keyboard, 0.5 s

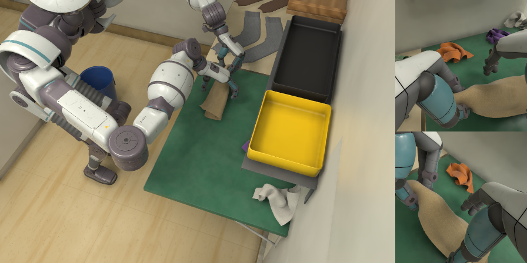R 77 1063 933, 5 100 1, 97 -4 -24, 112, tips 22 -8 153, 30 124 155, 5 124 155. L 125 1057 1033, -15 91 -39, -93 1 38, 0, tips 20 -33 152, 30 -53 151, 7 -52 150. Base. Camera 1918, -1 83 56, 100 1 0

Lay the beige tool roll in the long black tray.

R> f16 w2 i3 x1 L> r5 w1 k1
